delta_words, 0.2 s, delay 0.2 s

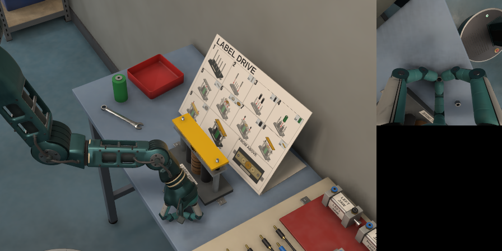R -14 1266 815, 0 100 0, -88 0 48, 9, tips 0 -13 136, 11 7 136, -11 6 136. Base. Camera 1263, 0 74 68, 100 -1 0

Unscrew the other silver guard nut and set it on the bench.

R right 0 tipaway 0 open 8t500494500i505502500m495502500 B500500500
